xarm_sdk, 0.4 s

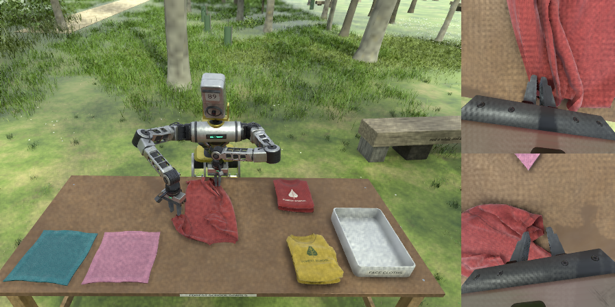R 516 -211 793, 0 0 -100, -55 -84 0, 34. L 275 3 763, 0 0 -100, -5 -100 0, 8. Base. Camera 1556 -31 1803, -84 7 -54, 7 100 2
right.set_servo_cartesian([516.4, -211.3, 792.7, 180.0, 0.0, -33.2])
right.set_gripper_position(260)
left.set_servo_cartesian([275.1, 3.3, 763.3, -180.0, -0.3, -3.0])
left.set_gripper_position(60)
base.move(0.0, 0.0, 0.0)

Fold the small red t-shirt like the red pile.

right.set_servo_cartesian([516.2, -211.1, 792.5, 180.0, 0.0, -33.2])
left.set_servo_cartesian([275.2, 3.4, 760.7, -180.0, -0.3, -2.9])
left.set_gripper_position(69)
